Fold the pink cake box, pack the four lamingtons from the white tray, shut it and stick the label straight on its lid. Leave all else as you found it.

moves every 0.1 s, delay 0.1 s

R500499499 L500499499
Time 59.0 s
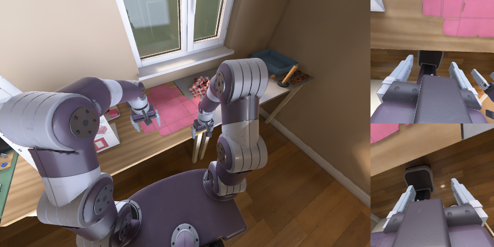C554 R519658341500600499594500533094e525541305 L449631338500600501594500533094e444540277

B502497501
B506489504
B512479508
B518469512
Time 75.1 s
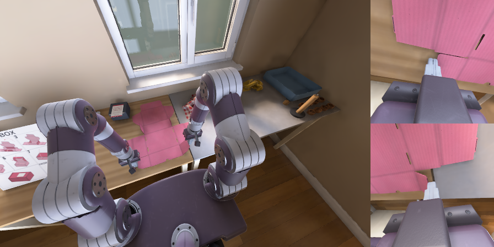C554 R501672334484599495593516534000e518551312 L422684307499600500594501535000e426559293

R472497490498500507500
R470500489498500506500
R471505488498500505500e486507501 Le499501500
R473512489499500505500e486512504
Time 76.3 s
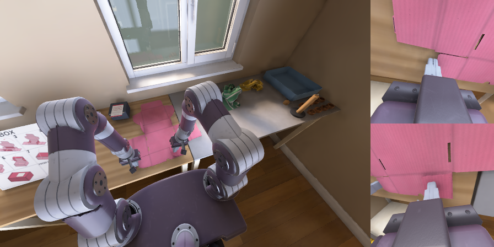C554 R478682326469594489588533533000e508562313 L423682307499600500594501535000e428557293

L509481502
L510483503502500496500
L512486503503500493500
L511490503503501490500
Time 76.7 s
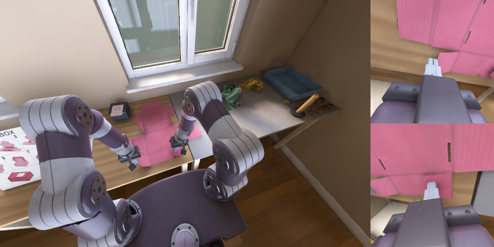C554 R478682326469594489588533533000e508562313 L426674308501600501594499535001e430551287

L512494503504501487500
L515496505505500487500
L519497506505500488500
L525498509503500491500
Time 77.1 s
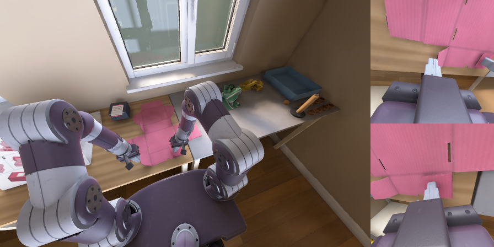C554 R478682326469594489588533533000e508562313 L430670310516599506592483534001e428549282

L528496511503500493500
L529500511502500494500
L529506510502500495500
L526513510502500495500
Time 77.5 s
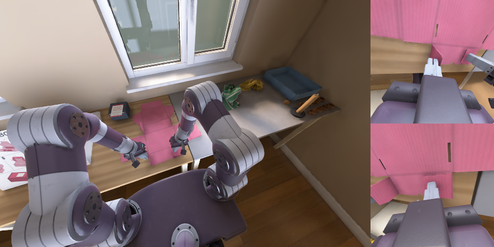C554 R478682326468594489588534533000e507562313 L441670314526596510590472533002e432551282

L523518508502500495500
L518522506
L513523504501500498500
L507515502
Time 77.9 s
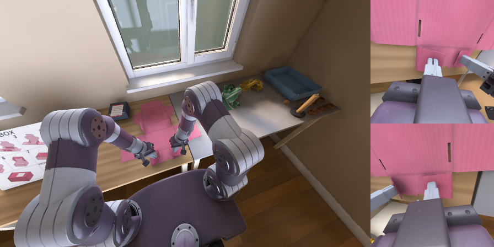C554 R478682326468594489588534533000e508562313 L451678317531594512588467533002e435559286

R501501499 L500502499500500500500
R512487503500500497500 L487485495499500503500
R526472508502500494500 L473469491498500506500
R537470514503500491500 L464466490496498509500
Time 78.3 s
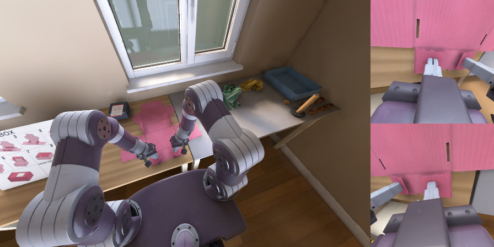C554 R480680326470595489589532533000e509559312 L451678317530595511589468533002e436559286

R544478520504500489500 L461472493494493512512
R543488529504500490500 L469477508492483511500
R540495536503500491500 L480480521491472509514
R537499541502500491500 L488484526492466507500
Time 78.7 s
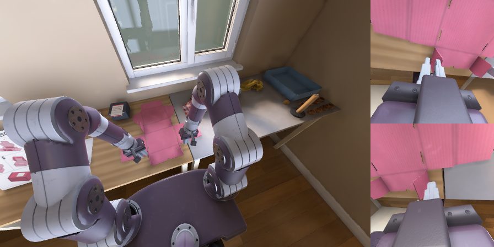C554 R496670336482598494592519534000e516549313 L436665317516598507587483546014e433547283

R535499545503500492500 L491487527494463506511
R533499545503500493500 L494492523496462504500
R533499545503500493500 L497498518497462503511
R533499545503501492500 L498502516498462502500
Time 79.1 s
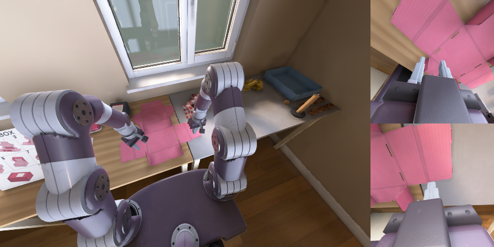C554 R511670354491600497593509535000e522552321 L432660327506600503552494585038e434546286

R530499542503501493500 L498503515498461502511
R519499526502500495500 L499503515498462502500
R508498510 L499505514499463502519
L498515511499471502500
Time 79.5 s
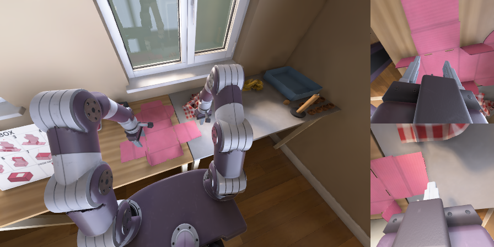C554 R521670370499600499594501535000e526557328 L431661334502600501497499600060e435550291

L498526508499481501505
L499539505500490501500
L500545501
L500531499
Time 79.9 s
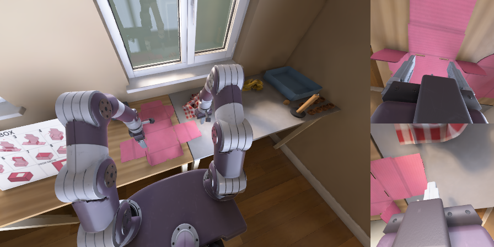C554 R522669370500600500594500535000e526557328 L431672339500600499466501594084e435558300

hold
hold
hold
R500500499 L500503499
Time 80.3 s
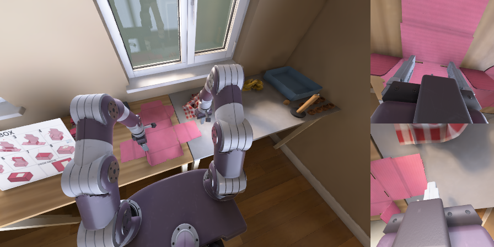C554 R522669370500600500594500535000e526557328 L431680339500600500465500594084e435563303

L500507500
L500508499
L499506499
L499504498
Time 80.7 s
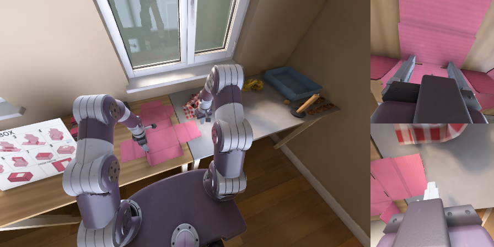C554 R522670370500600500594500535000e526557328 L431683339500600500466500594084e434565304

hold
hold
hold
hold
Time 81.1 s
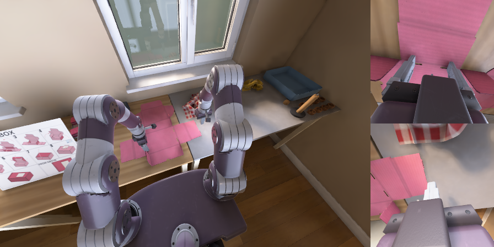C554 R522670371500600500594500535000e526557328 L431683339500600501466499594084e434565305

hold
hold
R499498500
R498498500
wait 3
R498513500
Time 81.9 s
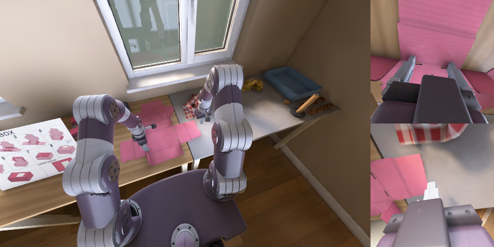C554 R522669371500600500594500535000e525557328 L431683339500600501466499594084e434565305

R496526501500499500500
R495531502500498500500
R495529502
R496520500501499500500
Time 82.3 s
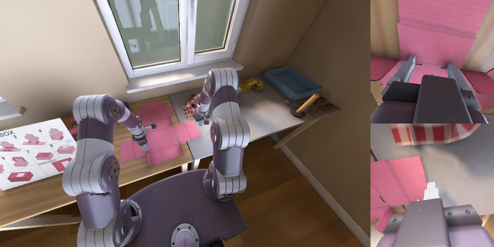C554 R520679371500600499593500536000e524563333 L431683339500600501466499594084e434565305

R496512498
R494504497
R492501497
R492500497
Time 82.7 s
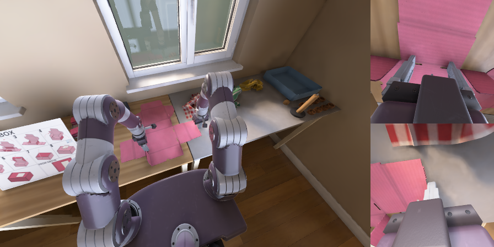C554 R519684372501600500593500537000e523567336 L430683339500600501466499594084e434565305

R494497497
R494492497 L500504499
R495487497
R495486497499500503500
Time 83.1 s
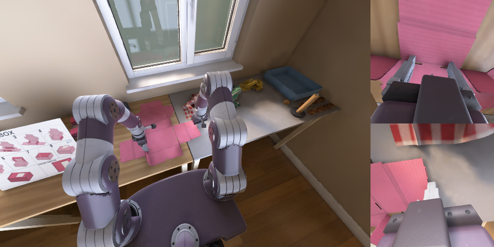C554 R518683371501600501593499537000e522566335 L430683339499600501465499594084e434565305

R494487497499500505500
R494488497498500507500
R493487496498500509500
R488483493496500515500
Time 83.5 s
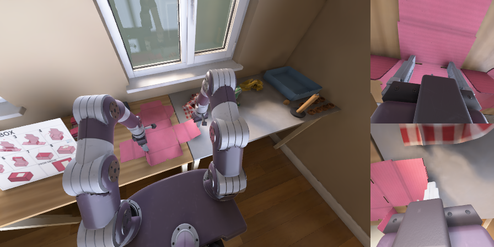C554 R516678371496600499593504537000e523562333 L430683339499600501465499594084e434565305

R482479491494500522500
R478483489493500527500
R478493489494501529500
R480505491495501526500
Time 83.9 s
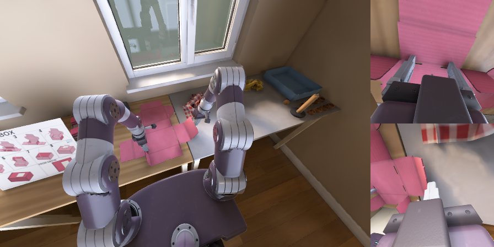C554 R510670368468595493588532535000e530560331 L430683339499600501466499594084e434565305

R482511494496501520500
R481498492497501512500
R477481490
R473474489
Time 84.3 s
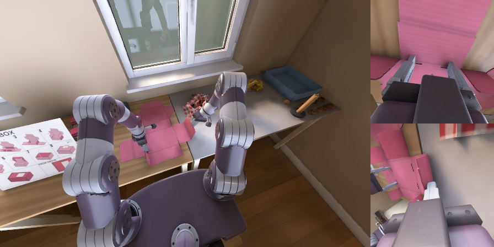C554 R503672365443581488576558530000e534566334 L430683339499600501465499594084e434565305

R473476488
R472480488
R469483487
R467488487
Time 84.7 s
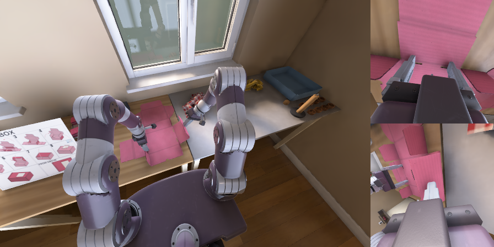C554 R492662361442581488576558530000e528558328 L430683339499600501466499594084e434565305

R469493487
R481497492
R493499497
R499499499500500501500
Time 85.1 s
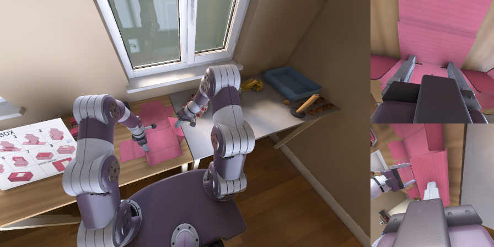C554 R480658356443581488576558530000e521555324 L431683340500600501466499594084e434565305

hold
hold
R527504502502499493500
R554507501504499485500
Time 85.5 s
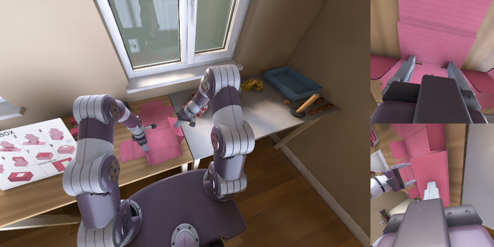C554 R480658356442580488575559530000e521555324 L430683340499600501466499594084e434565305

R561505487504499481500
R552502469504498479500 L501501498
R534498452505498477500 L500485498500498499500
R513495444505497478510 L498466499500498500504
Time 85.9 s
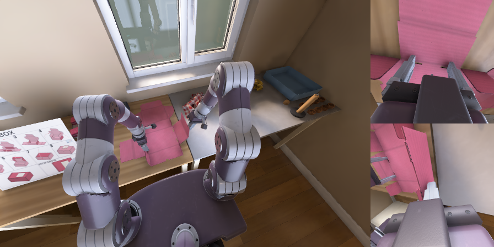C554 R502660350463593493586537534000e527548317 L430683339499600501466499594084e434565305

R491494443505490482508 L497455501501498500500
R473496448504481486509 L496456504502499501506
R458498456504472491500 L493465516503500501500
R449499462503466495520 L489478526503500501500
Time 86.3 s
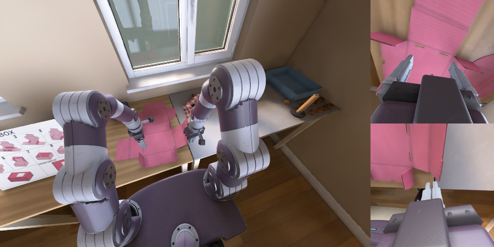C554 R501659328490599498586510550006e519540299 L430666340499600503463497593094e435554297

R444499462502463496500 L486489535504500502500
R444499462501463497510 L484498539505500502500
R447501463501463500500 L483505541505500502500
R451504465501463502510 L485510538505500502500
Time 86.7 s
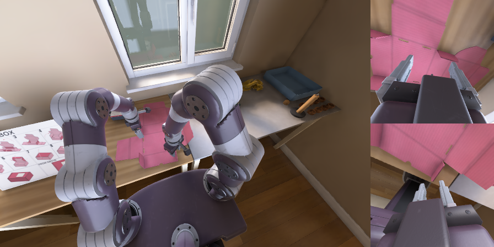C554 R479658312499600500551500586036e506540291 L424661354497600508463491593094e433557299

R456506466500462505500 L491507524504500502500
R460507468499461507510 L497502508
R462508468499461508500
R464507470499464507500
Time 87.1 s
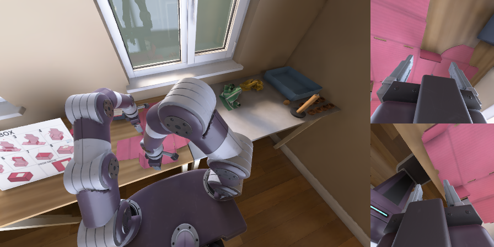C554 R460661298495600500497500600056e496543286 L420664365495599512464487592094e431563304

R478504481499478505500 L501500499501500500500
hold
L501499500
hold
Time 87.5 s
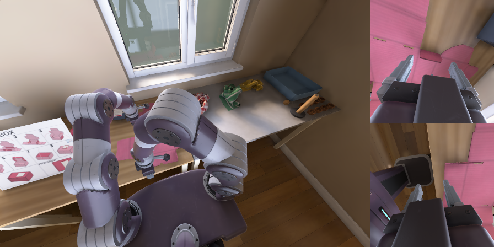C554 R450663290489599496463499593056e491546284 L420664365495599513464486592094e432563304

hold
hold
R500500499
R497501498 L500501499500501500500
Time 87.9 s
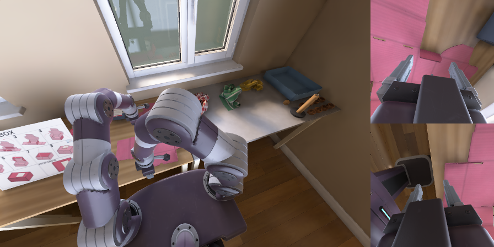C554 R450663290488599496463500593056e491546284 L420664365495599513464486592094e431563304

R484509495499505504500 L499509499497506499500
R470519491497510507500 L497518500494511498500
R468526492497510507500 L497523499492510497500
R475528496498508506500 L498523496491507497500
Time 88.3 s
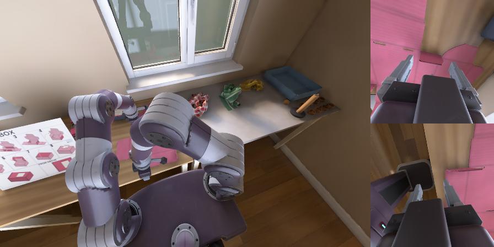C554 R443668288483598495470500595056e485550284 L419668365497600509472491595094e430567307

R486517503 L501514491494504499500
R495505508500501502500 L504504488
R499499506 L504498491
R499497503 L502497496
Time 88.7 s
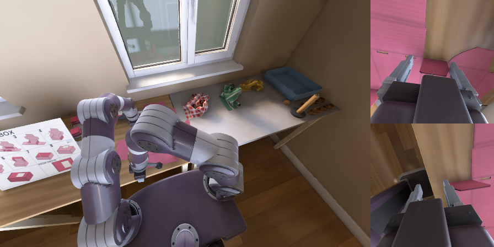C554 R437676289478598494477500597056e480558285 L419675362500600500478500598094e429572310

R498492505 L501493494
R498486509 L502488490
R497484513501501501500 L504485485
R497484516 L505484482
